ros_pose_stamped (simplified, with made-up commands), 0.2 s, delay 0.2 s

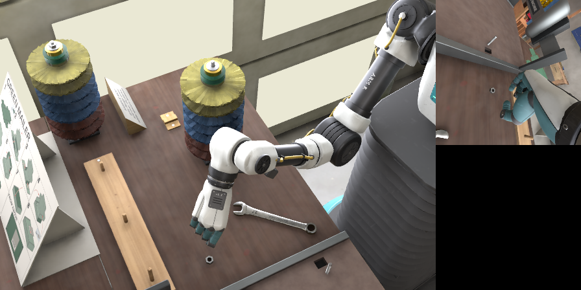R 629 -128 89, 19 -14 -97, 65 76 2, 14, tips 17 26 106, 17 68 108, 6 43 74, -10 40 66, -22 39 59. Base. Camera 942 383 1242, -32 -49 -81, -83 55 0
pose: {position: {x: 0.6293, y: -0.1275, z: 0.0891}, orientation: {x: 0.348, y: 0.930, z: -0.031, w: 0.115}}
gripper: {position: 0.0140}
thumb: {thumb_x: 0.0167, thumb_y: 0.0265, thumb_z: 0.1061}
index: {index_x: 0.0171, index_y: 0.0676, index_z: 0.1080}
middle: {middle_x: 0.0064, middle_y: 0.0433, middle_z: 0.0743}
ring: {ring_x: -0.0100, ring_y: 0.0400, ring_z: 0.0657}
little: {little_x: -0.0216, little_y: 0.0391, little_z: 0.0594}
base: {forward: 0.0000, left: 0.0000, turn_left: 0.000}

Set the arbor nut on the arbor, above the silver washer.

pose: {position: {x: 0.6522, y: -0.1036, z: 0.0183}, orientation: {x: 0.402, y: 0.906, z: -0.053, w: 0.122}}
gripper: {position: 0.0143}
thumb: {thumb_x: 0.0167, thumb_y: 0.0264, thumb_z: 0.1062}
index: {index_x: 0.0167, index_y: 0.0678, index_z: 0.1080}
middle: {middle_x: 0.0064, middle_y: 0.0434, middle_z: 0.0745}
ring: {ring_x: -0.0101, ring_y: 0.0399, ring_z: 0.0657}
little: {little_x: -0.0214, little_y: 0.0391, little_z: 0.0595}
base: {forward: 0.0000, left: 0.0002, turn_left: 0.000}
